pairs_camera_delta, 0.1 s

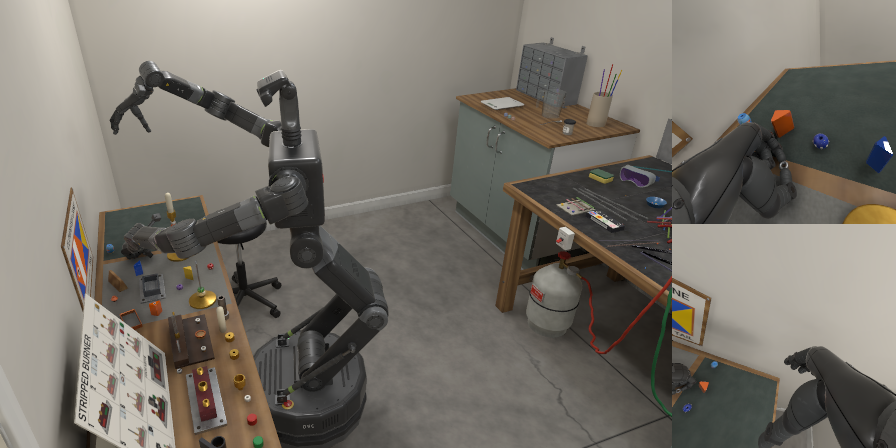R -743 -341 1908, 2 86 51, -100 6 -7, 96, tips 15 -12 123, 21 106 124, 4 106 125, -13 107 122, -28 104 102. L -715 117 1969, 17 59 79, 86 29 -41, 3, tips 18 -33 105, 19 -58 107, 6 -44 73, -10 -40 65, -21 -39 58. Base. Camera 1943, -1 -86 -51

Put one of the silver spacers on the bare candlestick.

R: position x=+0 y=+0 z=+0 rotation rx=+0.1 ry=+0.0 rz=+0.1 | L: position x=+3 y=-14 z=-18 rotation rx=+0.0 ry=+0.5 rz=+0.2 grip=-3 thumb thumb_x=+0 thumb_y=-2 thumb_z=-1 index index_x=+0 index_y=+3 index_z=-1 middle middle_x=+0 middle_y=+0 middle_z=-3 ring ring_x=+0 ring_y=+0 ring_z=-3 little little_x=+1 little_y=+0 little_z=-3 | base forward=+0 left=+0 turn_left=+0.0
